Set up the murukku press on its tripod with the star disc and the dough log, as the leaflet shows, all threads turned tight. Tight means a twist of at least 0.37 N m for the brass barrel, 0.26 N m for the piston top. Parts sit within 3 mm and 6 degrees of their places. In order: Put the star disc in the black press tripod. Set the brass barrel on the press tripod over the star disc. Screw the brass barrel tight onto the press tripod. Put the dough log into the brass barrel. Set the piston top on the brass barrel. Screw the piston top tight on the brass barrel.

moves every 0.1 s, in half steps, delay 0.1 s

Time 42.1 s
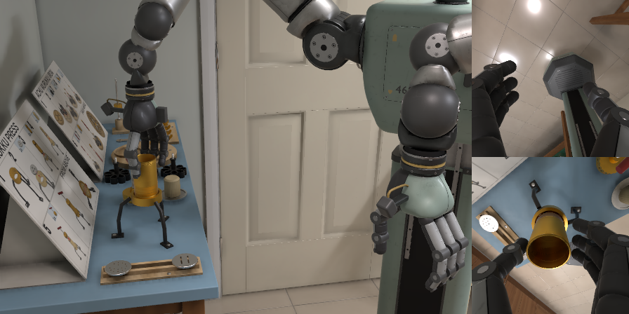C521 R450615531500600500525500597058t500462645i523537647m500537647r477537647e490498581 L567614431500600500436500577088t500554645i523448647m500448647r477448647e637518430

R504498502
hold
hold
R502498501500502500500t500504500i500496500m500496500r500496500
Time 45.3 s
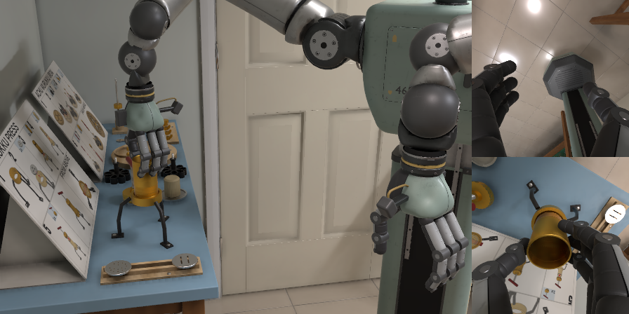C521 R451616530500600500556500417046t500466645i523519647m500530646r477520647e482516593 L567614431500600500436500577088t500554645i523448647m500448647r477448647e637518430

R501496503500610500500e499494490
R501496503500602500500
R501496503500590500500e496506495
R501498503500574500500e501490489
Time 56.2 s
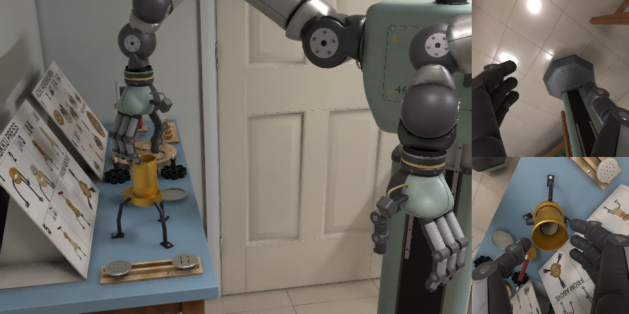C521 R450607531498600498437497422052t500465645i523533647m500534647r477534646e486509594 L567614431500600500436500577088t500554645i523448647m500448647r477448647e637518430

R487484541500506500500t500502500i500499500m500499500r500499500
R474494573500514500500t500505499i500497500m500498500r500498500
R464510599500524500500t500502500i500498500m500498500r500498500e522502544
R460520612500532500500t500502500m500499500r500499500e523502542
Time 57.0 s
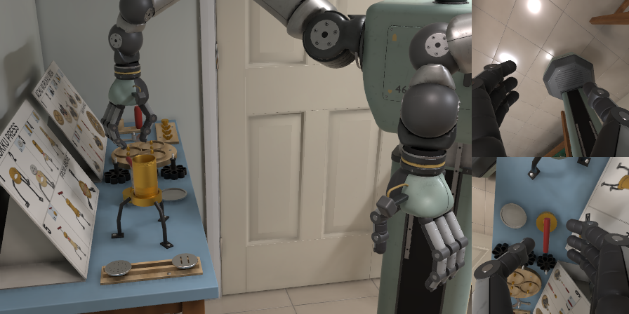C521 R437612565498600499415498448042t500470644i523529646m500530646r477530646e493510608 L567614431500600500436500577088t500554645i523448647m500448647r477448647e637518430

R493542526502516501500i500501500
R500526509t500499500i500501500
R502508501
hold
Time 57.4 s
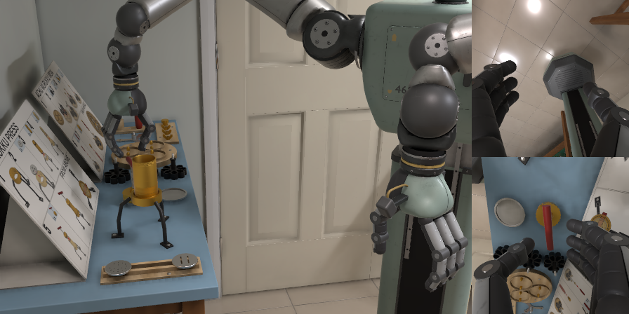C521 R434620570498600499410498457042t500470645i523529647m500529646r477530646e492514610 L567614431500600500436500577088t500554645i523448647m500448647r477448647e637518430

R504496500500500500500
R504500502t500501500i500498500m500498500r500499500
R502510501t500504500i500495500m500495500r500495500
R502522501i500495500
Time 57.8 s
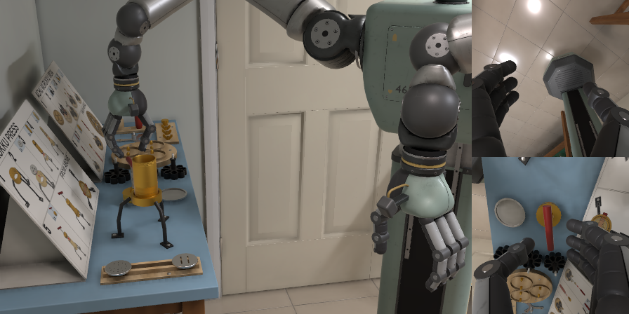C521 R435620570498600499410498457041t500470645i523529647m500528646r477529646e492514610 L567614431500600500436500577088t500554645i523448647m500448647r477448647e637518430

R504528502t500504500i500495500m500495500r500495500
R504528502t500504500i500495500m500495500r500495500
R504526500t500504500i500495500m500495500r500495500
R504522502t500504500i500495500m500495500r500495500
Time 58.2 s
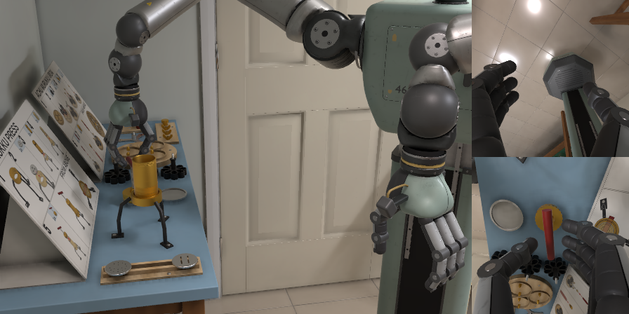C521 R435626570499600499410498457030t500474644i523523647m500522646r477523646e490517610 L567614431500600500436500577088t500554645i523448647m500448647r477448647e637518430

R504516502t500504500i500495500m500495500r500495500
R502510501t500504500i500495500m500495500r500495500
Rt500504500i500495500m500495500r500495500
R504500502t500504501i500495500m500495500r500495500
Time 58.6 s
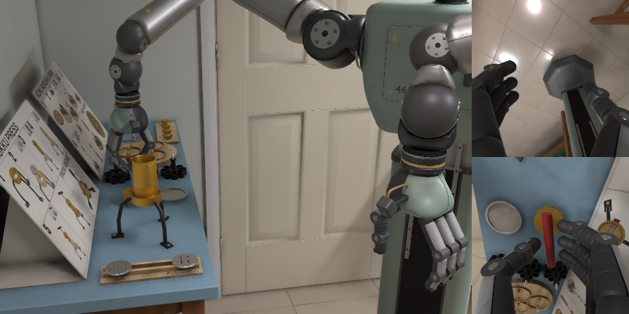C521 R435630570498600499410498457020t500479644i523517647m500517647r477517646e489519609 L567614431500600500436500577088t500554645i523448647m500448647r477448647e637518430

Rt500504501i500494500m500495500r500495500
Rt500504500i500494500m500495500r500495500
Rt500505500i500494500m500495500r500495500
Rt500506500i500494500m500495500r500495500
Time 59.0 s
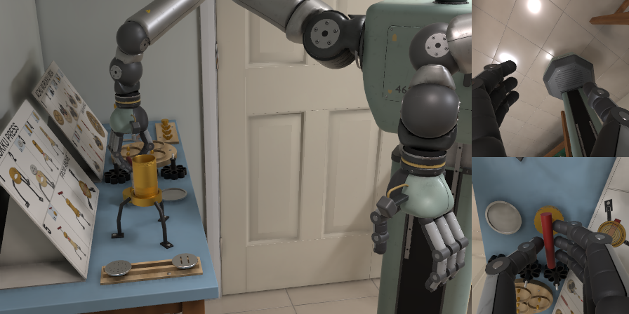C521 R435630571498600499410498457011t500483645i523511647m500511647r477512647e489519609 L567614431500600500436500577088t500554645i523448647m500448647r477448647e637518430

Rt500501500i500499500m500499500r500498500
Rt500505498i500497498m500498499r500498499
Rt500510495i500495497m500495497r500496497
Rt500514494i500492497m500493497r500494497
Ri500493497
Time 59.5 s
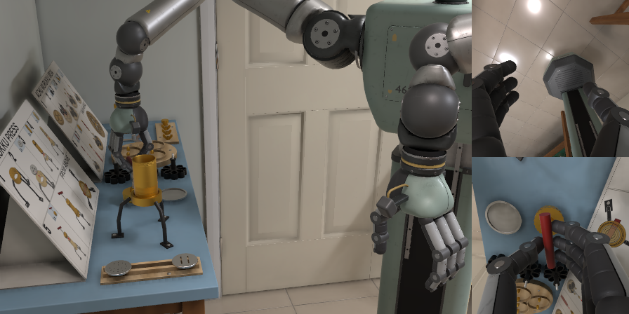C521 R435630571498600499410498457007t500485645i523509647m500510646r477510646e489519609 L567614431500600500436500577088t500554645i523448647m500448647r477448647e637518430

Ri500492497r500493498
Ri500493497
hold
hold
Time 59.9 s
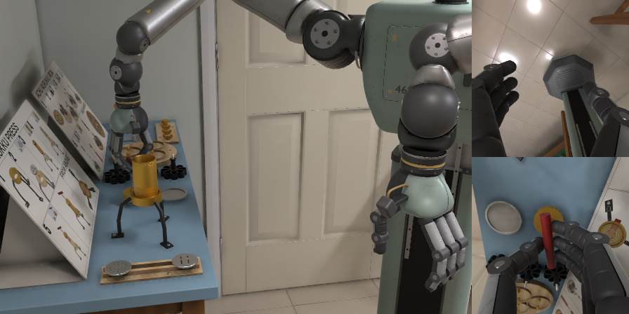C521 R435630571498600499410498457007t500485645i523509647m500510646r477510647e489519609 L567614431500600500436500577088t500554645i523448647m500448647r477448647e637518430

hold
hold
R502494501
hold
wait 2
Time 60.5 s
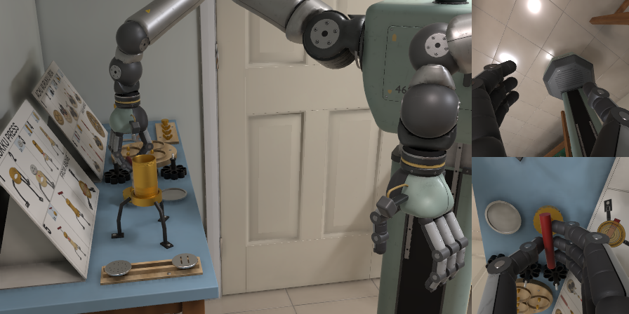C521 R435630571498600499410498457007t500485645i523509647m500510646r477510647e489519609 L567614431500600500436500577088t500554645i523448647m500448647r477448647e637518430

R504480500500498500500
R503460499500492500500
R499442493500474500500
R494428485500454500500
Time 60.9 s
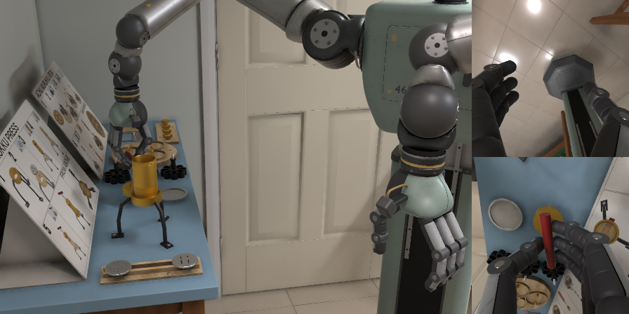C521 R435625570499600499412498452007t500485645i523509647m500510646r477510647e490517610 L567614431500600500436500577088t500554645i523448647m500448647r477448647e637518430

R483422473500434500500e503458465
R474422461500418500500e496456445
R472426446500410500500e492458434
R477430437499410502500e492458430
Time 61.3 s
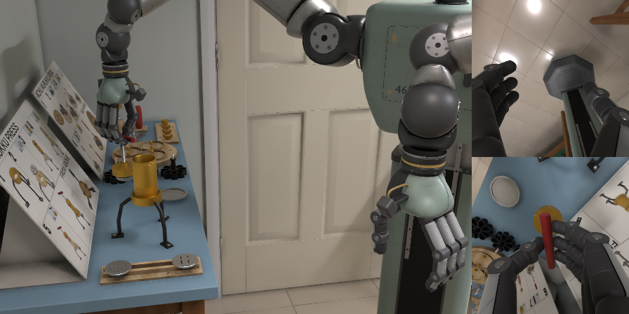C521 R430609563499600499448499415007t500485645i523509647m500510646r477510647e491509603 L567614431500600500436500577088t500554645i523448647m500448647r477448647e637518430

R492428434499408502500e503452431
R510426435500410500500e515448435
R527426437500410500500e521452448
R539430441499410502500e517470473
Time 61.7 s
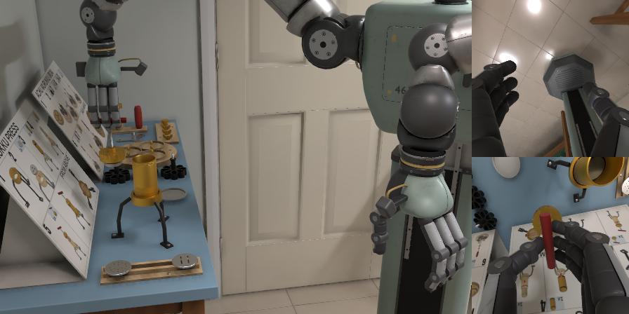C521 R428594549500600499515499401007t500485645i523509647m500510646r477510647e492498589 L567614431500600500436500577088t500554645i523448647m500448647r477448647e637518430

R553436449499410502500e511488497
R562438454500408500500e509492505
R565446460500410500500e513488500
R564458466500412500500e516486500
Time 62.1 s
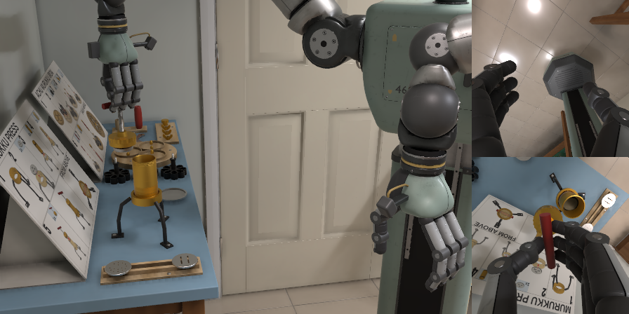C521 R439581537501600499574498433007t500485645i523509647m500510646r477510647e496493587 L567614431500600500436500577088t500554645i523448647m500448647r477448647e637518430

R558476472500412500500e516484495
R545494479500420500500e503498499
R529510488500440500500e490510501
R514520496500462500500
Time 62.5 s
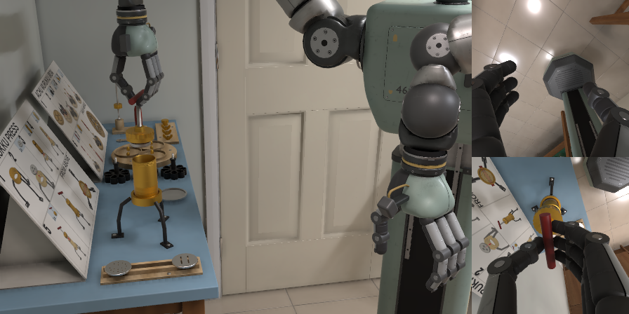C521 R450578531501600500599499488007t500485645i523509647m500510646r477510647e499491588 L567614431500600500436500577088t500554645i523448647m500448647r477448647e637518430

R507514499500482500500
hold
R504496500
hold
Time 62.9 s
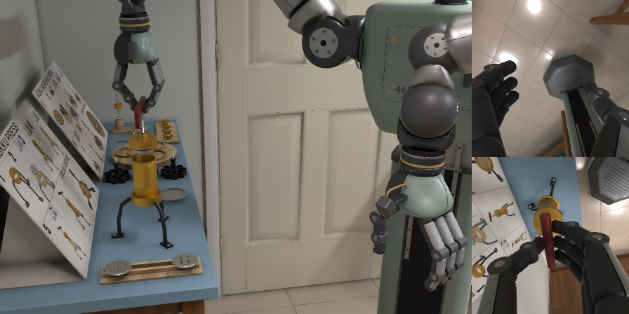C521 R451581531502600500600498501007t500485645i523509647m500510646r477510647e498492589 L567614431500600500436500577088t500554645i523448647m500448647r477448647e637518430

hold
hold
R503498504
hold
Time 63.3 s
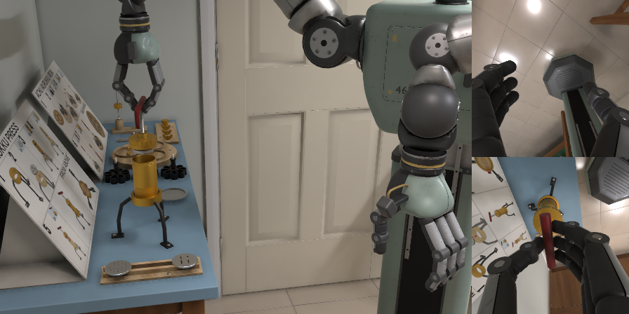C521 R451581531502600500600498500007t500485645i523509647m500510646r477510647e498492589 L567614431500600500436500577088t500554645i523448647m500448647r477448647e637518430

hold
hold
R503498499
R501504498499502497500
R501506498499504497500
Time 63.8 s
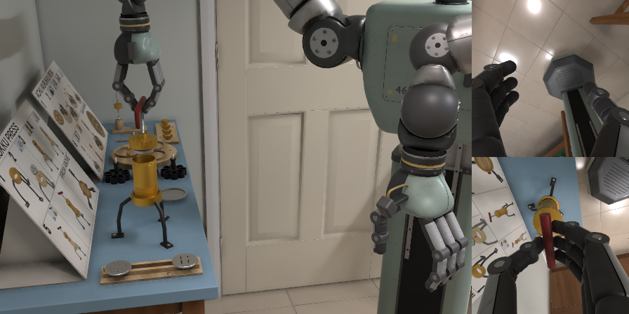C521 R451581531502600500600498500007t500485645i523509647m500510646r477510647e498492589 L567614431500600500436500577088t500554645i523448647m500448647r477448647e637518430

R503508499
R504506500i500494498r500492497
R504506502
R504506502
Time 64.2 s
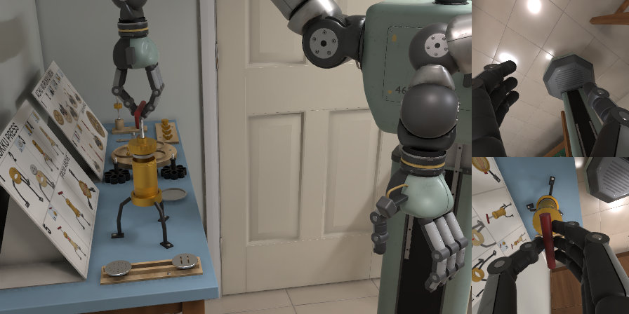C521 R451583530503600500600497498007t500485645i523509647m500510646r477510647e497494589 L567614431500600500436500577088t500554645i523448647m500448647r477448647e637518430

R504506502
R504506502
R504508500
R504508500
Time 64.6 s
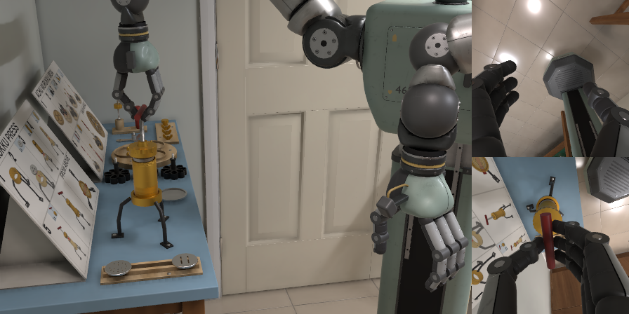C521 R451585530503600500600497498007t500485645i523509647m500510646r477510647e496495589 L567614431500600500436500577088t500554645i523448647m500448647r477448647e637518430

R502506501
R502506501
R504506502
R504506502
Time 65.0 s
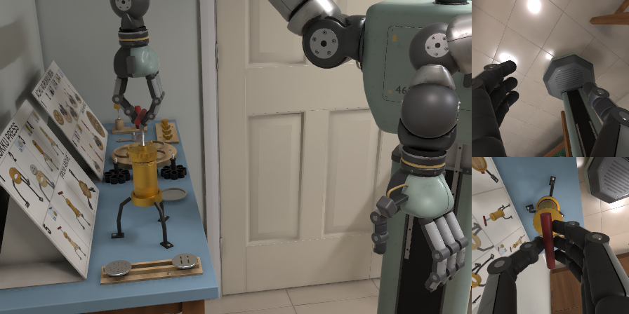C521 R450588530503600500600497499007t500485645i523509647m500510646r477510647e495496589 L567614431500600500436500577088t500554645i523448647m500448647r477448647e637518430

R504506502
R504504502
R504496502
hold
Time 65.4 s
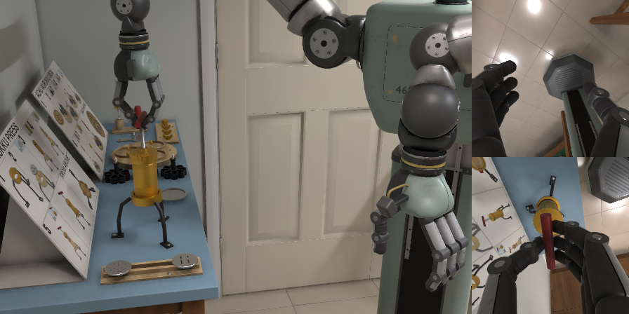C521 R451589530503600500600497499006t500485645i523509647m500509646r477509646e494496589 L567614431500600500436500577088t500554645i523448647m500448647r477448647e637518430

hold
hold
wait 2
R504498502500516500500
R504498502500534500500
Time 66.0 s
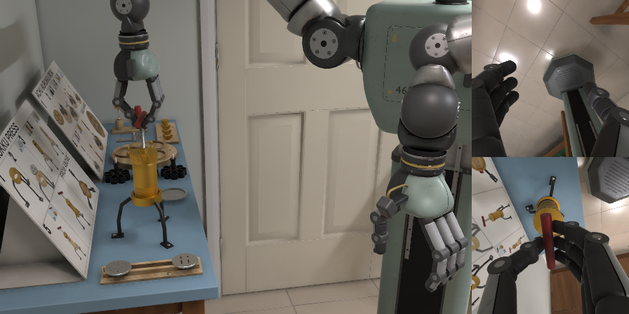C521 R450589530503600500600497499006t500485645i523509647m500509646r477509647e494496589 L567614431500600500436500577088t500554645i523448647m500448647r477448647e637518430

R504500502500554500500
R504500502500572500500
R502500501500592500500e493512505
R502500501499600497500e497504501
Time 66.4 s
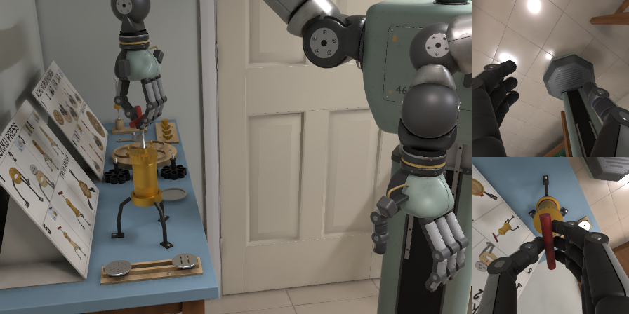C521 R450589530502600499592497461006t500485645i523508647m500509646r477510647e492499592 L567614431500600500436500577088t500554645i523448647m500448647r477448647e637518430

R504498502500582500500
R504500502500558500500
R504500502500530500500
hold
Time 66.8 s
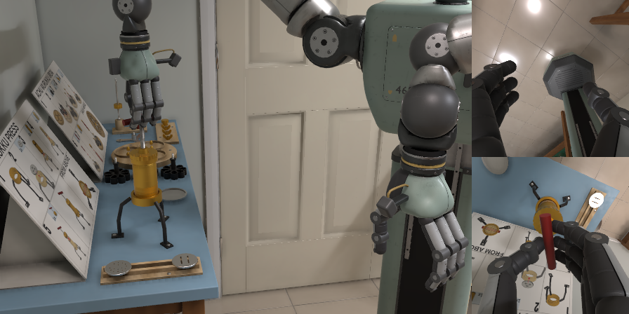C521 R450589530501600497554497416006t500486644i523508647m500509646r477510647e492501593 L567614431500600500436500577088t500554645i523448647m500448647r477448647e637518430

R504498502
R504498502500500500500
R504496502
hold
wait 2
